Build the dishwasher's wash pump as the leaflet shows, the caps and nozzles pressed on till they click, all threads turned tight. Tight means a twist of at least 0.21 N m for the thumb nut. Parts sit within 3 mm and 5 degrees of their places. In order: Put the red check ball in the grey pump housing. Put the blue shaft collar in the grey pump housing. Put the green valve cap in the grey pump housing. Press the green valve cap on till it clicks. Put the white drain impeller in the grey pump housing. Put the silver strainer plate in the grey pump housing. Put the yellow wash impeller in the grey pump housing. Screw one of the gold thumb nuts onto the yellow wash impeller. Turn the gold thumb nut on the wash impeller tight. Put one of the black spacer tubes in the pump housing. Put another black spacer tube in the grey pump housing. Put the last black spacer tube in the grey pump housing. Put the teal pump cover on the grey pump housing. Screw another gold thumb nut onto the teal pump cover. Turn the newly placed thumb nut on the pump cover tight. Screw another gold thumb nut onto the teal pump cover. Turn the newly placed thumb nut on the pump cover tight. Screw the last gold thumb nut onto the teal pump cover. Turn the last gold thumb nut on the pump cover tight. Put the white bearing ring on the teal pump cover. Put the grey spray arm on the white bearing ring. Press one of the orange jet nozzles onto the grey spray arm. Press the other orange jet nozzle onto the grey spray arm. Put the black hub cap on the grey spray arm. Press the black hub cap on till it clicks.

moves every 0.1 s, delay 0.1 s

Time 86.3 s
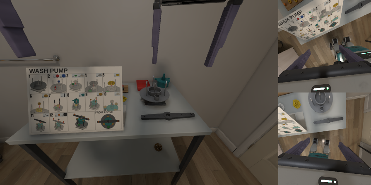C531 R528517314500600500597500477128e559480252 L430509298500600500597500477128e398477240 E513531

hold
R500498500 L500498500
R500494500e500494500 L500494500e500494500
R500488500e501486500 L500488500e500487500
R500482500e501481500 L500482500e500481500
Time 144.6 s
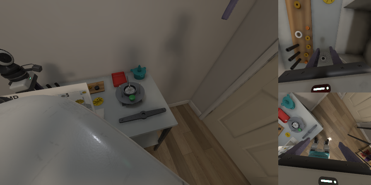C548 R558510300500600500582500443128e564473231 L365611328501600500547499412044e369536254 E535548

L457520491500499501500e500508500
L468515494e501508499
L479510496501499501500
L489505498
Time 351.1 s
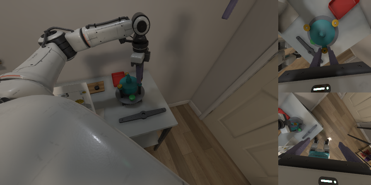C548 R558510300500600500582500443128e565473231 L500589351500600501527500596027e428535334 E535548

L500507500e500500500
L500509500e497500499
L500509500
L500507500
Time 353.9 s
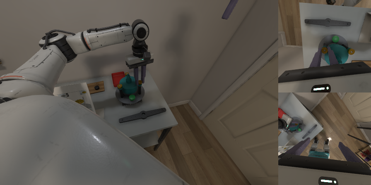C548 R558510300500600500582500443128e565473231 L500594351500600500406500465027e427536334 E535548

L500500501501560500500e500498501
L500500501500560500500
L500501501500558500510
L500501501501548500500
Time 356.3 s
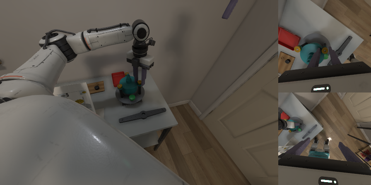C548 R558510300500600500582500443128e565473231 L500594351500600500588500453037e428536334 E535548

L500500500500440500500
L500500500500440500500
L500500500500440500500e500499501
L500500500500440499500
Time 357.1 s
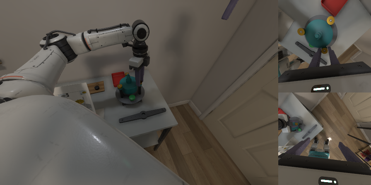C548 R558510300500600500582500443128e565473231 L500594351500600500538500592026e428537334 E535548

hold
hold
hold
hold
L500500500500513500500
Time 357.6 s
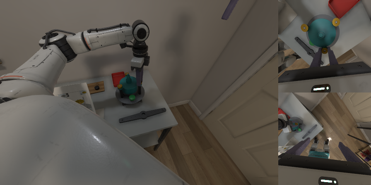C548 R558510300500600500582500443128e565473231 L500594351500600500528500596025e428536334 E535548

L500500500500527500500
L500500500500542500500
L500500500500554500500e499499501
L500500500500559500500
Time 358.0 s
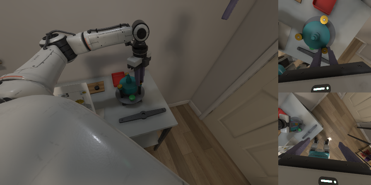C548 R558510300500600500582500443128e565473231 L500594351500600500569500572025e428537334 E535548

L500500500500559500500
L500500500500560500500
L500500500500560500500e499499501
L500500500500560500500
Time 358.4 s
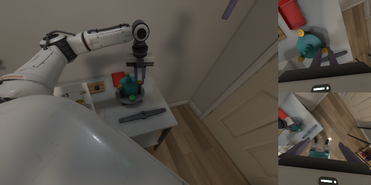C548 R558510300500600500582500443128e565473231 L500594351500600500600500491025e428537334 E535548

L500500500500560500500
L499500500500560500500e499499501
L499500500500560500500
L499500500500560500500
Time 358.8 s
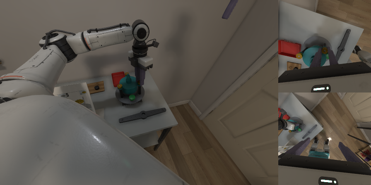C548 R558510300500600500582500443128e564473231 L500594351500600500555500416025e427536334 E535548

L499500500500559500500e498500500
L499500500500559500500
L499500500500560500500
L499500501500560500500e500499501
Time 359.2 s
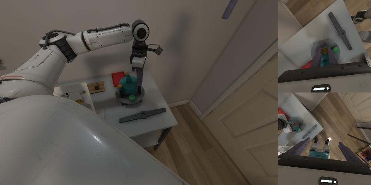C548 R558510300500600500582500443128e564473231 L500594351500600500469500405025e427536334 E535548

L499500501501560500500
L499500501501560500500
L499500501500560500500
L499500501500560500500e500498501
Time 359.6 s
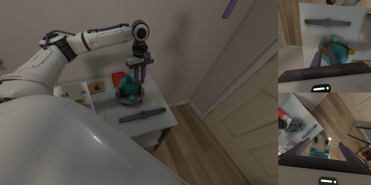C548 R558510300500600500582500443128e564473231 L500594351500600500406500465025e427537334 E535548

L499500501501560500500
L500500501501559500500
L500500501500557500512
L500500501500547500500e499499500
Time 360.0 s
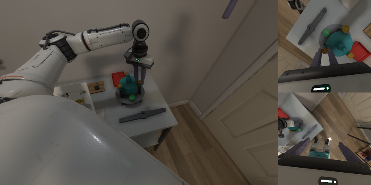C548 R558510300500600500582500443128e564473231 L500594351500600500414500551025e427537334 E535548

L500500501501532500500
L500500501500506500500
L500500500500481500500
L500500500500460500500
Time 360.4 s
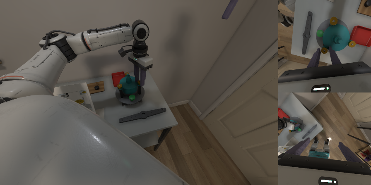C548 R558510300500600500582500443128e565473231 L500594351500600500433500574037e427537334 E535548

L500500500500447500500e499498501
L500500500500441500500
L500500500500440500500
L500500500500440500500
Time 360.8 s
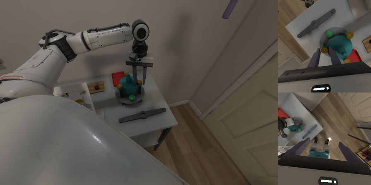C548 R558510300500600500582500443128e565473231 L500594351500600500400500504037e427536334 E535548

L500500500500440500500e500498501
L500500500500440500500
L500500500500440500500
L500500500500440500500
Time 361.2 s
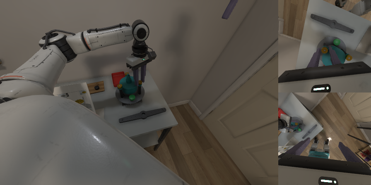C548 R558510300500600500582500443128e565473231 L500594351500600500434500424037e427536334 E535548

L500500500500441500500e500498501
L500500499500441500500
L500500499500440500500
L500500500500440500500e500499501
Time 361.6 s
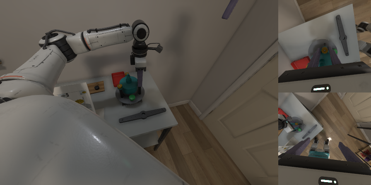C548 R558510300500600500582500443128e565473231 L500594351500600500518500402037e427536334 E535548

L500500500500440500500
L500500500500440500500
L500500500500440499500
L500500500500440499500e499499501
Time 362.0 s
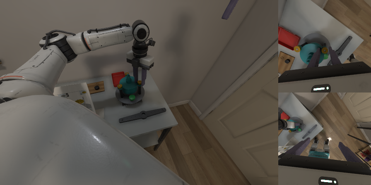C548 R558510300500600500582500443128e565473231 L500594351500600500588500453037e428536334 E535548

L500500500500441500500
L500500500499441500500
L500500500500440499500e500499501
L500500500500440500500
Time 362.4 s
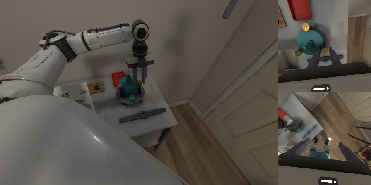C548 R558510300500600500582500443128e564473231 L500594351500600500592500539037e427536334 E535548

L500500500500442500477
L500500500500453500500e499499501
L500500500500466500500
L500500500500481499500
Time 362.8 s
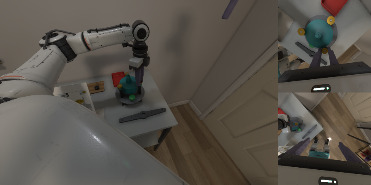C548 R558510300500600500582500443128e565473231 L500594351500600500539500592027e427536334 E535548

hold
hold
hold
hold
L500500500500513500500
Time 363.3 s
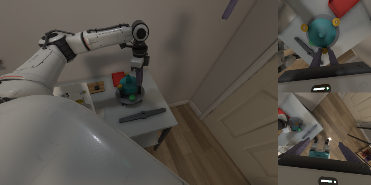C548 R558510300500600500582500443128e565473231 L500594351500600500528500596027e427536334 E535548

L500500500500527500500
L500500500500542500500
L500500500500553500500e501499501
L500500500500559500500
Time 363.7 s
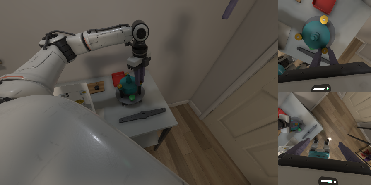C548 R558510300500600500582500443128e565473231 L500594351500600500569500572027e427537334 E535548

L500500500500560500500
L500500500500560500500e500499501
L500500500501560500500
L500500500501560500500
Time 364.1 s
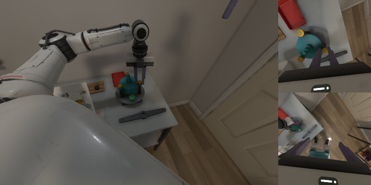C548 R558510300500600500582500443128e564473231 L500594351500600500600500491027e427536334 E535548

L499500500500560500500e500499501
L499500500500560500500
L499500500500559500500
L499500500500559501500
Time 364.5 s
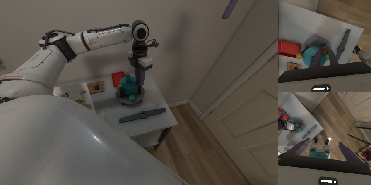C548 R558510300500600500582500443128e564473231 L500594351500600500555500416027e427536334 E535548

L499500500500560500500e500498501
L499500500500560500500
L499500500501560500500
L499500501501560500500
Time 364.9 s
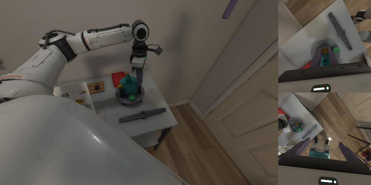C548 R558510300500600500582500443128e564473231 L500594351500600500469500405027e427536334 E535548

L499500501501560500500e500498501
L499500501501560500500
L499500501501560500500
L499500501501560500500
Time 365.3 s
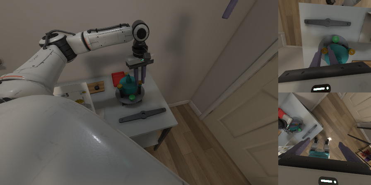C548 R558510300500600500582500443128e564473231 L500594351500600500406500466027e427536334 E535548

L499500501501559500500e499498500
L500500501501559500500
L500500501500558500510
L500500501500548500500
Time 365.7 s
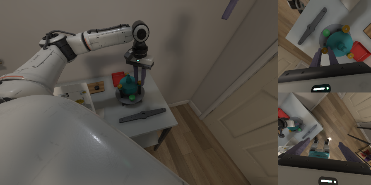C548 R558510300500600500582500443128e565473231 L500595351500600500414500551027e427537334 E535548

L500500501500532500500
L500500501500506500500
L500500500500481500500e498498500
L500500500501459500500
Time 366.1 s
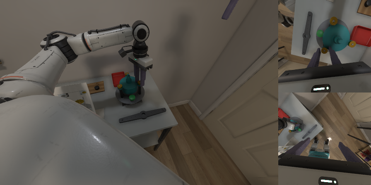C548 R558510300500600500582500443128e565473231 L500595351500600500433500574037e428537334 E535548

L500500500500446500500
L500500500500442499500e499498501
L500500500500440500500
L500500500500440500500
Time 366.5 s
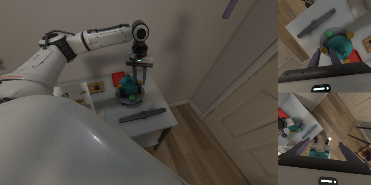C548 R558510300500600500582500443128e565473231 L500594351500600500400500505037e427536334 E535548

L501500500500440500500
L500500500500440500500e500498501
L500500499500440500500
L500500500500440500500
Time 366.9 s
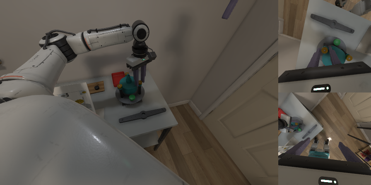C548 R558510300500600500582500443128e565473231 L500594351500600500434500424037e427536334 E535548

L500500500500441500500
L500500500500441500500e500498501
L500500500500440500500
L500500500500440500500
